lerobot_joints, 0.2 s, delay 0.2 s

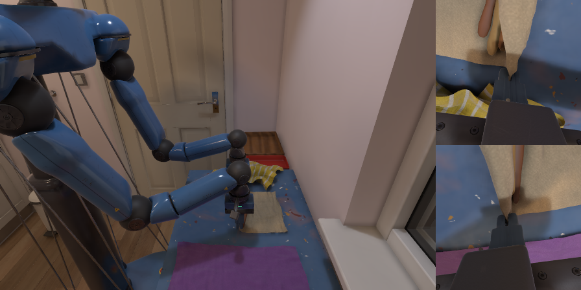R joints -22 18 88 0 -105 -67, 507 -39 863, 0 0 -100, 100 0 0, 2. L joints -6 13 96 0 -108 -84, 506 173 868, 0 0 -100, -100 0 0, 2. Torso joints 708. Base. Camera 494 -612 1504, -7 87 -48, 100 6 -5
{"right_j1.pos": -22.5, "right_j2.pos": 17.7, "right_j3.pos": 87.6, "right_j4.pos": 0.0, "right_j5.pos": -105.1, "right_j6.pos": -67.5, "right_grip.pos": 3, "left_j1.pos": -5.6, "left_j2.pos": 12.5, "left_j3.pos": 96.0, "left_j4.pos": 0.2, "left_j5.pos": -108.4, "left_j6.pos": -84.1, "left_grip.pos": 3, "t1.pos": 708.4, "forward.pos": 0.0, "left.pos": 0.0, "turn_left.pos": 0.0}

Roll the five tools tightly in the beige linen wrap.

{"right_j1.pos": -22.3, "right_j2.pos": 18.2, "right_j3.pos": 87.7, "right_j4.pos": 0.0, "right_j5.pos": -105.8, "right_j6.pos": -67.7, "right_grip.pos": 3, "left_j1.pos": -5.5, "left_j2.pos": 13.2, "left_j3.pos": 94.3, "left_j4.pos": 0.1, "left_j5.pos": -107.3, "left_j6.pos": -84.2, "left_grip.pos": 4, "t1.pos": 708.4, "forward.pos": 0.1, "left.pos": 0.0, "turn_left.pos": 0.0}
